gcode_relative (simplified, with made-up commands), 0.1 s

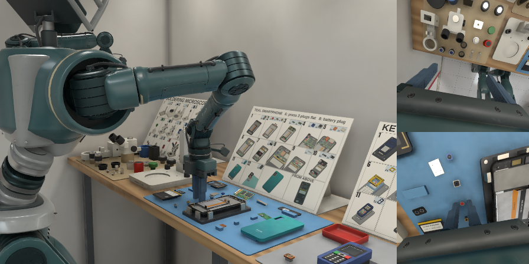R 422 -99 19, 0 0 -100, -1 -100 0, 19. L 365 430 295, 0 0 -100, 0 -100 0, 110. Base. Camera -278 -1026 415, 59 79 -17, 80 -60 1

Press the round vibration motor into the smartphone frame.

G4 P0
